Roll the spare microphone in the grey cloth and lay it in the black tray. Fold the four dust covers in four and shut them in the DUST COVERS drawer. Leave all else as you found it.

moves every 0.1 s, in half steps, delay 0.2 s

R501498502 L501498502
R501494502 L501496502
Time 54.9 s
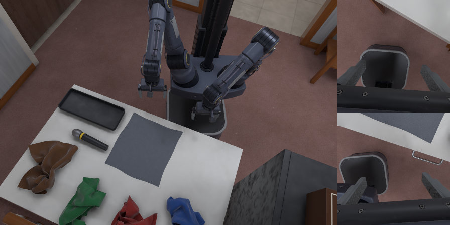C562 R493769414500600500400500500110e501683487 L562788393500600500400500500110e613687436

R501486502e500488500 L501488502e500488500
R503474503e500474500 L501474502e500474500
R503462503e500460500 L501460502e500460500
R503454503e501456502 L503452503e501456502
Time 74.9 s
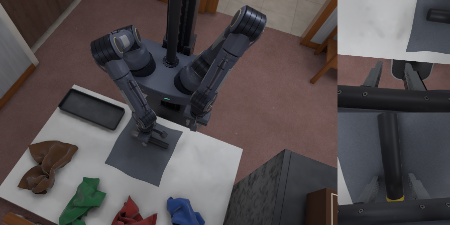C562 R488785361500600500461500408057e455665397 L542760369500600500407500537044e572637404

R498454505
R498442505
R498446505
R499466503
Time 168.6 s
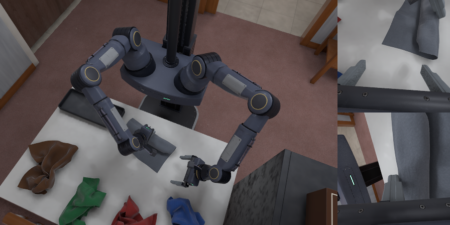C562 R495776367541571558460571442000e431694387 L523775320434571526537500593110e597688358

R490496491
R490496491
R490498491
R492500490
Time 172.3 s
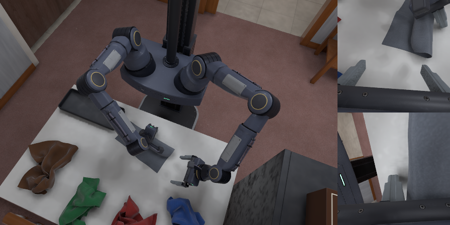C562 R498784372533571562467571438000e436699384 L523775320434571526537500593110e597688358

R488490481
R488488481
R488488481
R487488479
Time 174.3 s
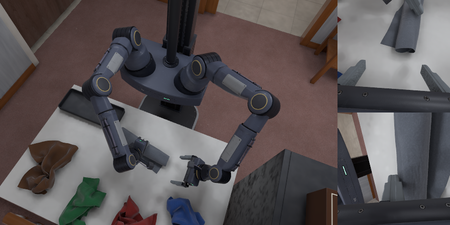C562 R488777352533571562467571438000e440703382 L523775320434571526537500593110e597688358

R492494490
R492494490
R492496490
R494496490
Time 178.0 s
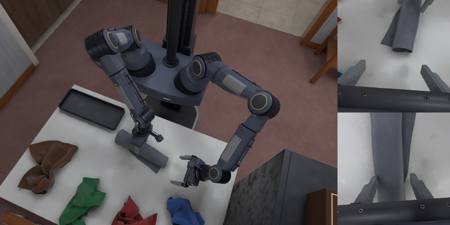C562 R481777347490598482454479414064e451663398 L523775320434571526537500593110e597688358

R498520501500500500488
R499514503
R498508501500500500478
R498506501
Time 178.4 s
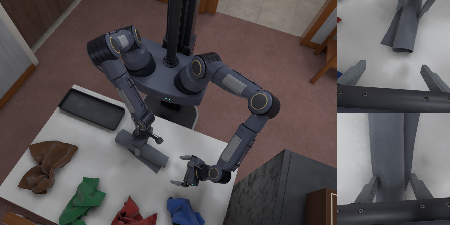C562 R481782347490598482454479414060e452666396 L523775320434571526537500593110e597688358

R498506501
hold
R496506501500500500490
R496504501500500500490
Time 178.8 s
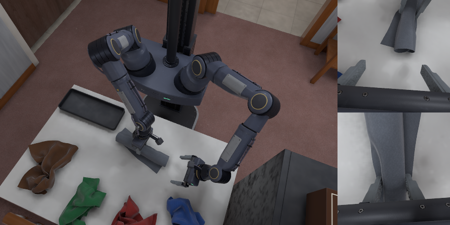C562 R481783347490598482454479414044e452666396 L523775320434571526537500593110e597688358

R497506503500500500490
R497506503498500501490
R497506503498500501490
hold
hold
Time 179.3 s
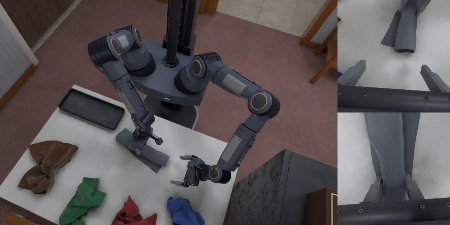C562 R481783347490598481454479414042e453666396 L523775320434571526537500593110e597688358

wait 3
R498500505507498497500
R500496506514498492500
R502496510522500489500
R503498512523502487490
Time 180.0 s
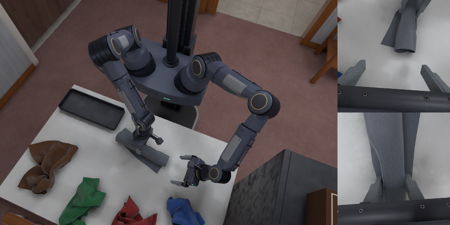C562 R481782347492598484454482413041e450667396 L523775320434571526537500593110e597688358

R505498513523502487490
R506498515521502487490
R508496514521500487500
R506496515523500487500
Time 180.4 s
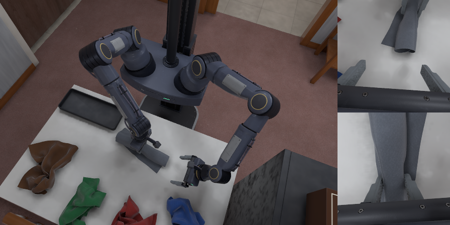C562 R482782349500600500452500412041e442673393 L523775320434571526537500593110e597688358

R505498513523502489500
R505498513522502489500
R506498515519502488500
R504500516519502488500
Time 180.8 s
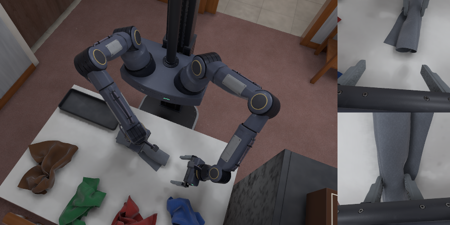C562 R483782351508598516452518414041e438678391 L523775320434571526537500593110e597688358

R505500513519502488500
R505502513518502491500
R505504513512500493500
R505506513
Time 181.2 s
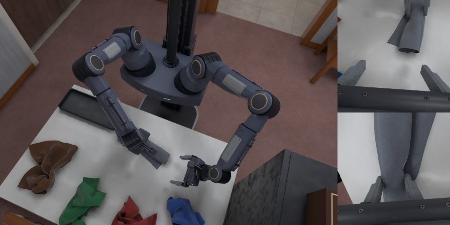C562 R484782354517594529453533418041e435684389 L523775320434571526537500593110e597688358

R502506510
R500506506
hold
hold
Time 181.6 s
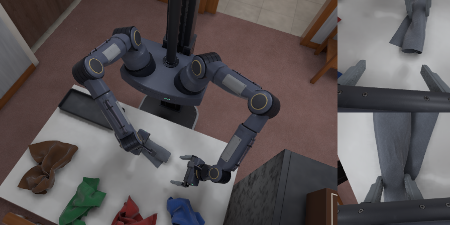C562 R485782355519593532454537419041e435685389 L523775320434571526537500593110e597688358

hold
R500504504
R500502504500500500514
R500500504
R500496504
R499484503503500497500
R498470501507500495500
R496462500507500495500
R496464500507500497500
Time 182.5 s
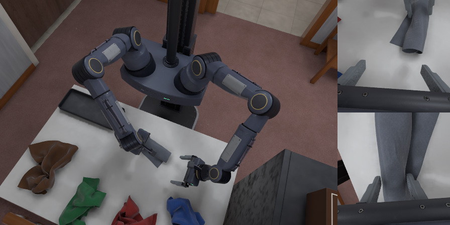C562 R485779355520592535455540420055e435684389 L523775320434571526537500593110e597688358

R497464499509500496500e491504504
R499464498509500494500
R498478501
R499490503
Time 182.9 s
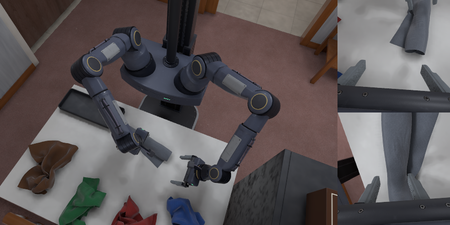C562 R485772354523589540456546423055e433684390 L523775320434571526537500593110e597688358

hold
hold
R517500526512500493473
R532502550525498486460
R537504556530498484460
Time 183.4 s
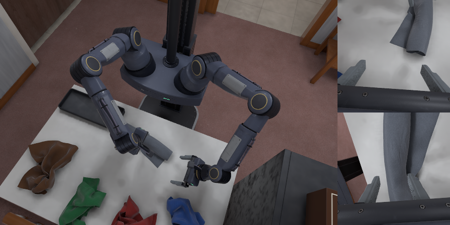C562 R485771355524588541456547423055e433685390 L523775320434571526537500593110e597688358

R531506552528498485460
R525514542517498489460
R518522536507500495467
R514530531
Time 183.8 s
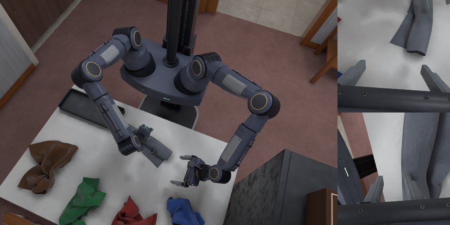C562 R492772365532575557463566434026e433691387 L523775320434571526537500593110e597688358

R513536527500500500500
R511538523
R508534520
R507528517
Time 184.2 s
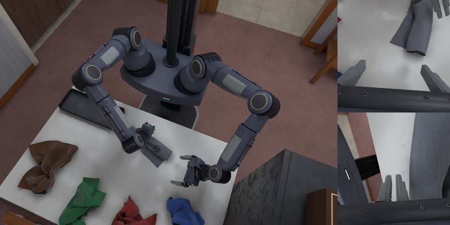C562 R495779371532574559464567435000e433694386 L523775320434571526537500593110e597688358

R503518512
R499510503
R493502494
R491500488
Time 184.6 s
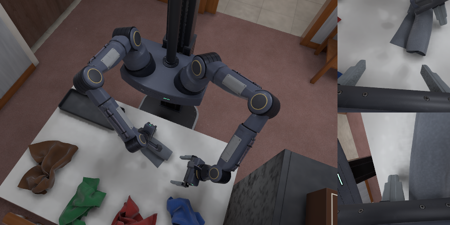C562 R497784373532574559464567435000e433696386 L523775320434571526537500593110e597688358

R490498485
R489496483
R490494485
R490492485
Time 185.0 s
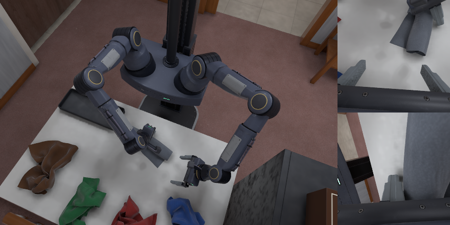C562 R495784370532574559464567435000e433697385 L523775320434571526537500593110e597688358

R490490485
R489488483
R489488483
R489488483
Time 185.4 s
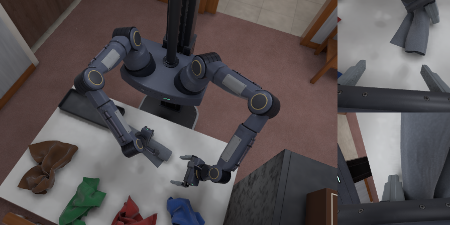C562 R493783367532574559464567435000e434697385 L523775320434571526537500593110e597688358

R489488483
R489490483
R489492483
R488494485
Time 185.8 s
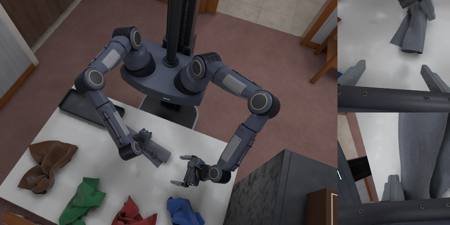C562 R491781363532574559464567435000e434698385 L523775320434571526537500593110e597688358

R487494484
R487494484
R489492483
R490492485
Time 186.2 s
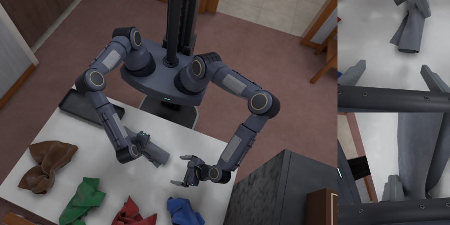C562 R489779359532574559464567435000e435699384 L523775320434571526537500593110e597688358

R490492485
R490492485
R490492487
R490492487
